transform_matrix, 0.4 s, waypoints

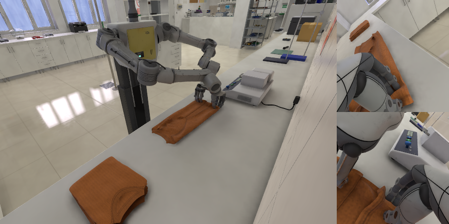R 640 154 20, 0 3 -100, -2 100 3, 15, tips 16 33 134, 25 65 136, 6 64 135, -11 65 131. L 510 153 20, 0 -2 -100, -2 100 -2, 17, tips 15 -32 134, 25 -66 135, 6 -64 136, -11 -62 132. Base. Camera 1075 -676 571, -61 57 -55, 70 71 -4
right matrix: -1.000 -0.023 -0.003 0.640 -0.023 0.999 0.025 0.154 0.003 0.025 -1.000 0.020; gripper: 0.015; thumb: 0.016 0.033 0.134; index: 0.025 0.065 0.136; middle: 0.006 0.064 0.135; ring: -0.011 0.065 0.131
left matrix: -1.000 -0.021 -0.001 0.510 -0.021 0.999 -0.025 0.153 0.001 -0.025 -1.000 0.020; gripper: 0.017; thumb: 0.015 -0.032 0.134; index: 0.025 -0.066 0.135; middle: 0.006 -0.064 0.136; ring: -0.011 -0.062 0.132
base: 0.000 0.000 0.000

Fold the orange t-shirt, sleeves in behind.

right matrix: -1.000 -0.022 -0.006 0.640 -0.023 0.999 0.025 0.149 0.006 0.025 -1.000 0.017; gripper: 0.000; thumb: 0.017 0.041 0.135; index: 0.025 0.057 0.136; middle: 0.006 0.056 0.135; ring: -0.011 0.057 0.131
left matrix: -1.000 -0.021 -0.003 0.510 -0.021 0.999 -0.027 0.148 0.003 -0.027 -1.000 0.018; gripper: 0.000; thumb: 0.017 -0.040 0.135; index: 0.025 -0.058 0.136; middle: 0.006 -0.055 0.136; ring: -0.011 -0.052 0.132
